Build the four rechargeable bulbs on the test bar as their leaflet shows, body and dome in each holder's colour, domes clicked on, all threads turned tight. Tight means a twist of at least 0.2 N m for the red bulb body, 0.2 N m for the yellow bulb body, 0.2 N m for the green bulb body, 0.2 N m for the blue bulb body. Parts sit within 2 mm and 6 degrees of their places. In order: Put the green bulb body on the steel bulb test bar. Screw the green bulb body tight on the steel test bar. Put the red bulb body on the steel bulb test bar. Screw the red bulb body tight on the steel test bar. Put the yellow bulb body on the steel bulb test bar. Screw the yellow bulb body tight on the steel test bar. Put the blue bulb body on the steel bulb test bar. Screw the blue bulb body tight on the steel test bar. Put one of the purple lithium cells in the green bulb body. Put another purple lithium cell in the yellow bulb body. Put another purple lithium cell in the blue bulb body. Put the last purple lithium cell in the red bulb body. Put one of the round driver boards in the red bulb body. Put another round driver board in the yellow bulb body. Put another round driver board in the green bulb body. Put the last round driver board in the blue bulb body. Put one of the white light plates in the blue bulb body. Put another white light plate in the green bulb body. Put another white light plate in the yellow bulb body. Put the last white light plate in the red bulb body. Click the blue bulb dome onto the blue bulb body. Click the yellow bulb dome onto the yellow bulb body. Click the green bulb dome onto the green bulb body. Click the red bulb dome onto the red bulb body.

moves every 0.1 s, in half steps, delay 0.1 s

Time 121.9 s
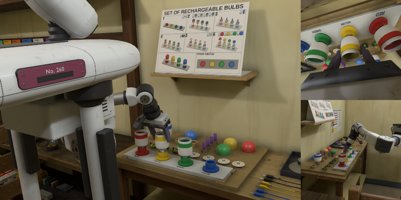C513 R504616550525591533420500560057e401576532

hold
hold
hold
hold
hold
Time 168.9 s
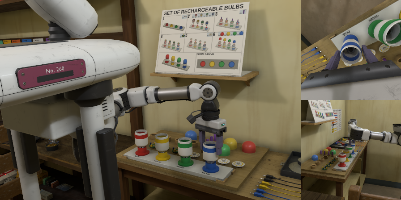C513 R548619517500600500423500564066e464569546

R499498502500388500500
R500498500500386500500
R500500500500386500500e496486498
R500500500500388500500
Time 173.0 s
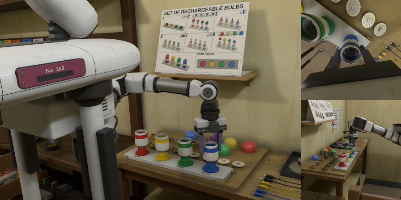C513 R548619517500600500600500497056e463555543

R503502503500614500500
R503502503500612500500
R504502502500612500500
R504502502498612499500
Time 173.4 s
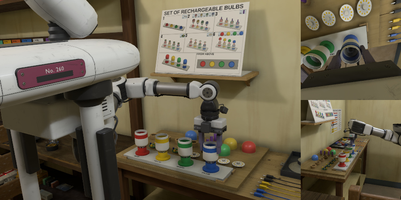C513 R548619517500600500574500432056e463560545

R504502502498614499500
R504502502498614499500
R504502502498612499500
R504502502498612499500
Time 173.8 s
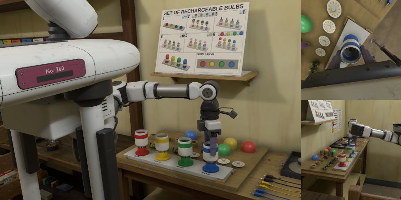C513 R548619517500600501501501400056e463564546

R504502500498614499500
R503502499497614501500
R503502499497614501500e507530503
R503502499497612501500
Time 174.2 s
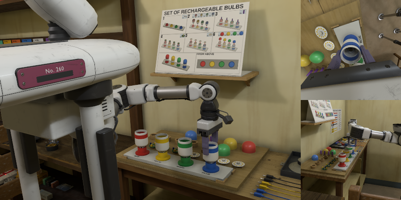C513 R548619517500600501421501439056e464570546

R503502499497612501500
R503502499497614501500
R503502499499614502500
R503502499499612502500
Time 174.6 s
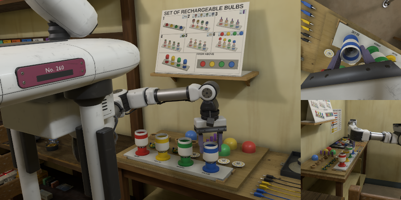C513 R548619517500600500401500515056e464573547

R501502498499612502500
R501502498500614500500
R501502498500614500500e498486499
R501502498500606500500
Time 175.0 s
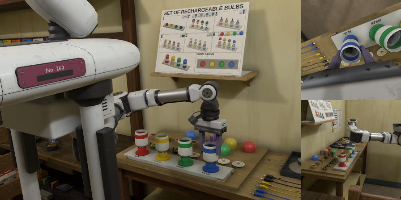C513 R548619517500600500435500576056e465575547

R500502500500592500500
R500502500500572500500
R500502500500552500500
R500502500500534500500
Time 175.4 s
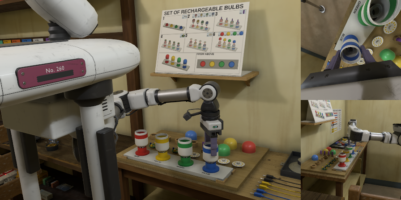C513 R548619517500600500494500600058e465574547

R500502500500522500500
R500502500500514500500
hold
hold
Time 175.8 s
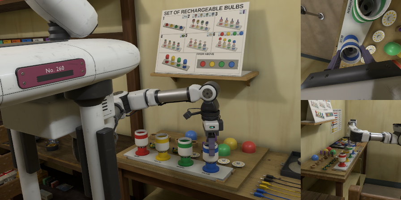C513 R548619517500600500509500600057e465574547

R500502500500506500511
hold
hold
hold
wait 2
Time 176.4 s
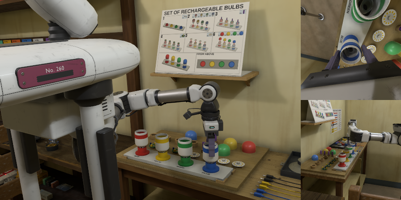C513 R548619517500600500511500599067e465574547

hold
hold
R500478500
R500458500500496500460
